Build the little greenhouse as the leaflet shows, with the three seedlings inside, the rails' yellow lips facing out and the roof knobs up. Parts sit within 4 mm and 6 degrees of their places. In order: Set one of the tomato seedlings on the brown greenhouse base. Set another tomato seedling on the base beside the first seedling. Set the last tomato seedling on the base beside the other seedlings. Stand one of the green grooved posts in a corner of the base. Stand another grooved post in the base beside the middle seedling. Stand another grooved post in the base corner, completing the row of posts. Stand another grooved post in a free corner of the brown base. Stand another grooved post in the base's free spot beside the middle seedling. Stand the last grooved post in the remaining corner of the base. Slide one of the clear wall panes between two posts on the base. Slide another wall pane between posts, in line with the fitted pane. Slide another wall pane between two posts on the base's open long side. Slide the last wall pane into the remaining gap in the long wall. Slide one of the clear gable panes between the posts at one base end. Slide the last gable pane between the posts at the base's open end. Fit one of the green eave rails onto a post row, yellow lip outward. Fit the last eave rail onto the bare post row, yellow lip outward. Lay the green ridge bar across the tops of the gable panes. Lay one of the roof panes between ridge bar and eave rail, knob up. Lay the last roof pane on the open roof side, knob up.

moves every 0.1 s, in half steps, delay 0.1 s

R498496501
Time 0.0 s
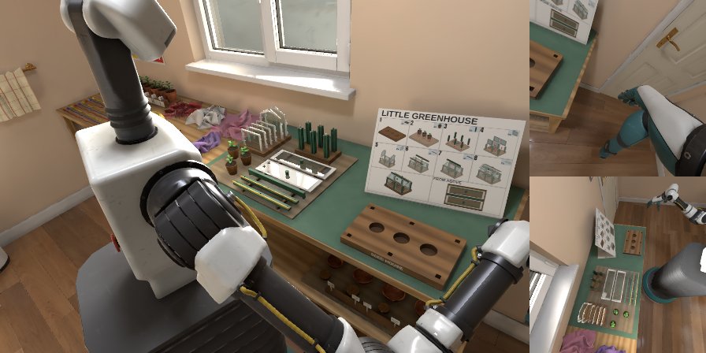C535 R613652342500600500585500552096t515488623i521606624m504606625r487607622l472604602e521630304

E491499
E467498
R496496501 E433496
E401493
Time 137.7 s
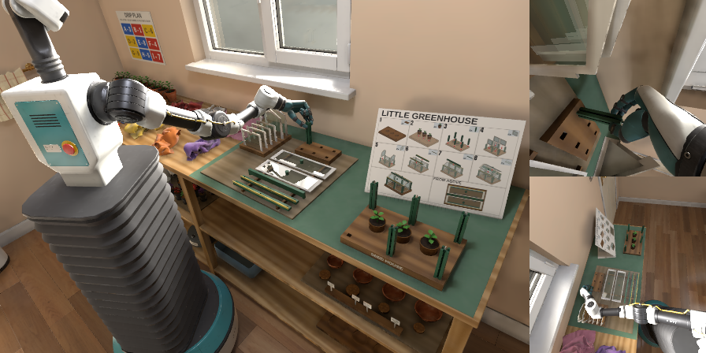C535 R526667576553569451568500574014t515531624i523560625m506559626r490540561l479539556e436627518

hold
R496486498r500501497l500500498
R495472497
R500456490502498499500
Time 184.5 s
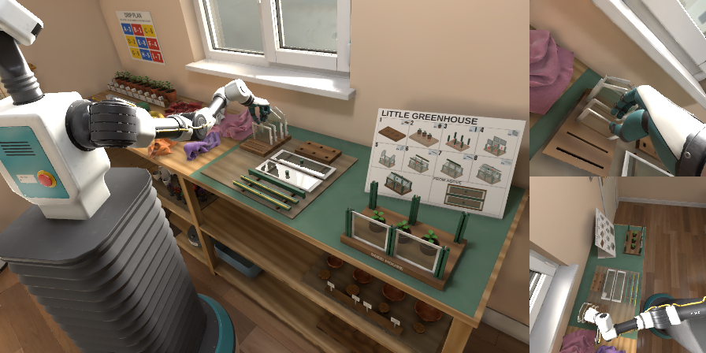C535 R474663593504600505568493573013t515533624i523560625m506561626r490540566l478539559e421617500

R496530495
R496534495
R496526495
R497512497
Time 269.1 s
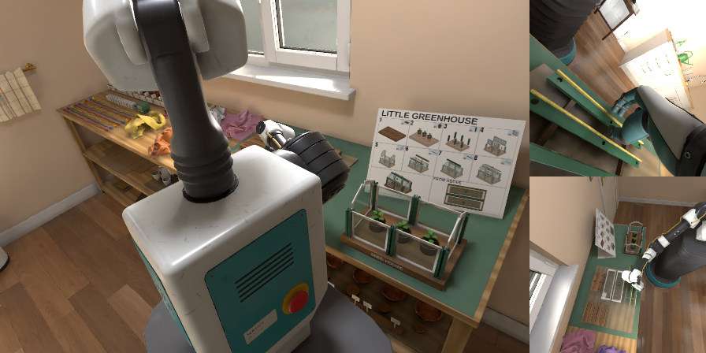C535 R471686491480596522430502428025t515527625i524567626m506567625r490540566l479539560e512631424

R496514499
R498502498502500500500
hold
hold
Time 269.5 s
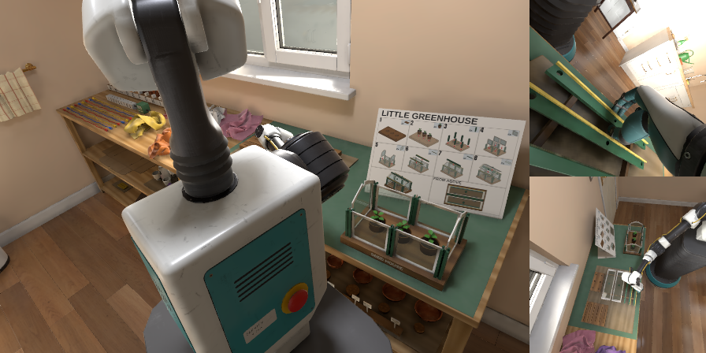C535 R471689492480595522430503428025t515527625i524567626m506567625r490540566l479539560e510631424

hold
Rt500506500i500494500m500495500
hold
Rt500506500i500493500m500495500
Rt500505500i500493500m500495500
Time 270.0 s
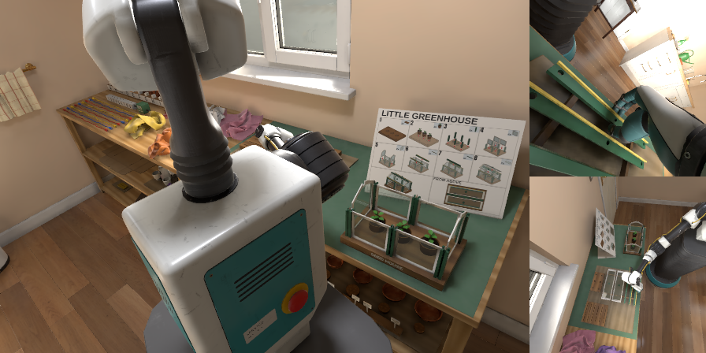C535 R471689492480595523430503428017t515531625i524562626m506563626r490540566l479539560e510631424

Rt500504499i499497499m500498499
Rt501511497i499495498m500496498r500500498l500500498
R500496498t502518494i498493497m499494497r500500497
Rt502519494i498491497m499493497r500500497l501500497
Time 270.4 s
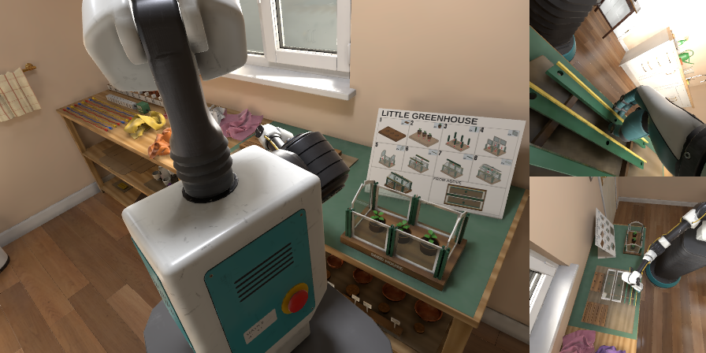C535 R471689492480595522430503428015t515531625i524561626m507561625r490540566l479539559e510631424

Ri498490496m499491496r500500497
Rt502518494r500500497l501500497
Rr500500497
Ri499490497r500500497l500500498
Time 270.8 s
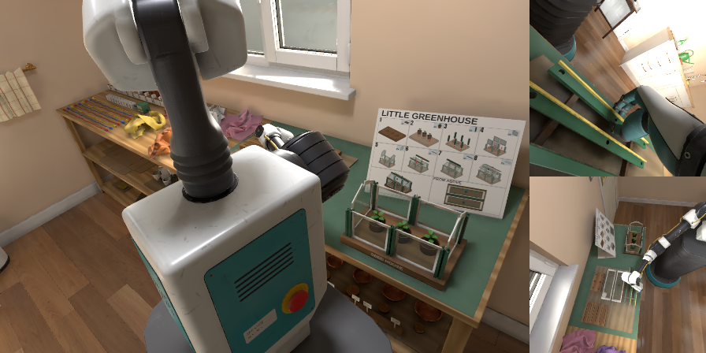C535 R471689492480595522430503428013t515533625i523560625m506561625r490540562l480539556e510630424

Rr500501497l500500498
R501486496
R501468496r500501498l500501498
R508446489500496500500
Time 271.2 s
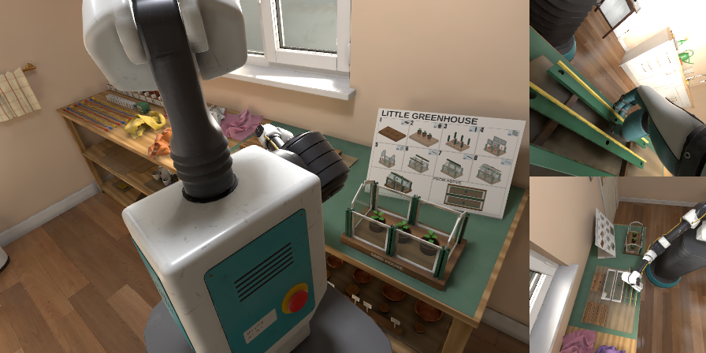C535 R471688492480595522430503428013t515533625i524560626m506561625r491540558l479539553e511631424

R523426476500490500500
R537416464500484500500r499501499l500501499
R547412455500480500500
R552410450500478498500
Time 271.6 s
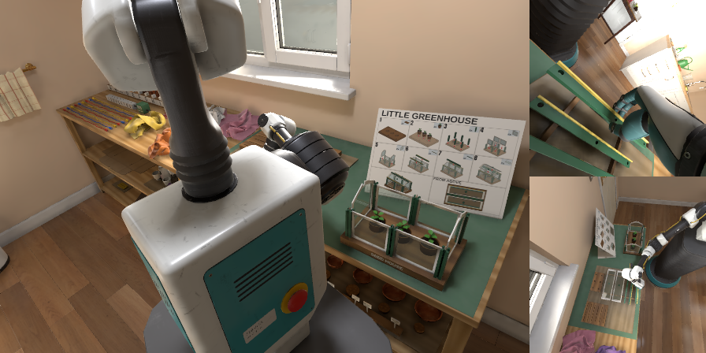C535 R476672486479595521437503423013t515533625i524560626m506561625r490541557l479541551e525630422

R552408446500478498500r500502499l500501499
R550410448500478500500
R550412450500478500500
R545420455500480500500
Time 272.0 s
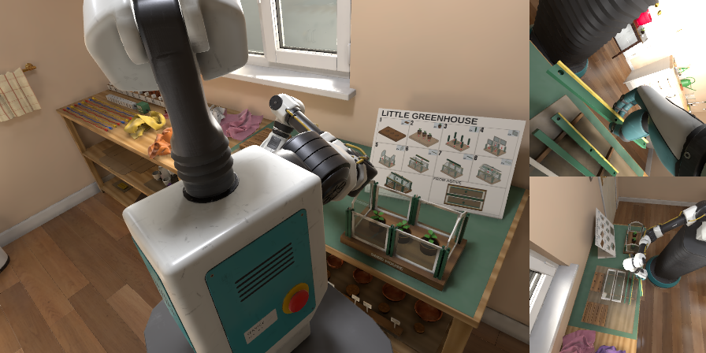C535 R486656477477595519448505415013t515533625i524560626m506561625r490543556l478542551e541623421

R537434464498484500500
R525456476498490500500
R510478488
hold
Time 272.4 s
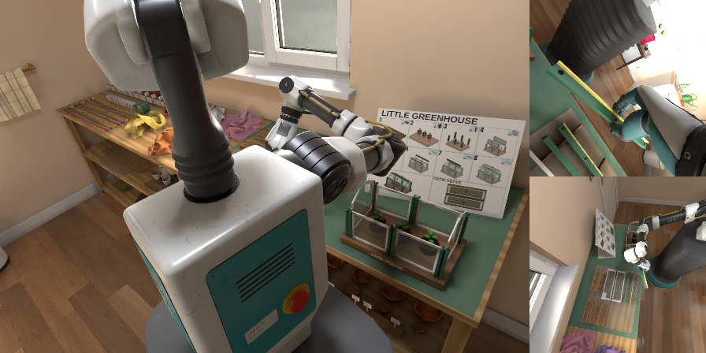C535 R494642469476595517459506409013t515533625i524560626m506561625r490543556l478542550e555608421

hold
hold
hold
B499500499
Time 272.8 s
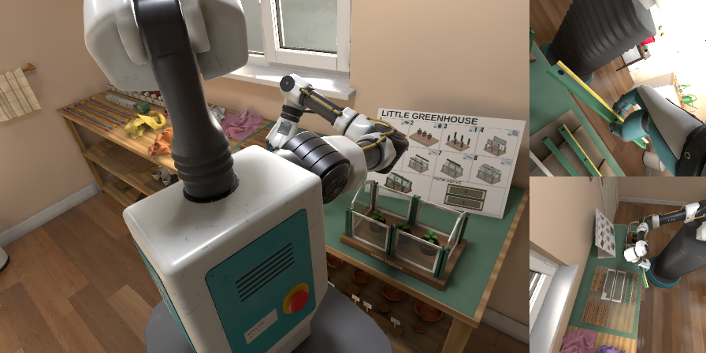C535 R494642469475596516459505409013t515533625i524560626m506561625r490543556l478542550e555609421

B493500494
B481500483
B466501470
B455501460
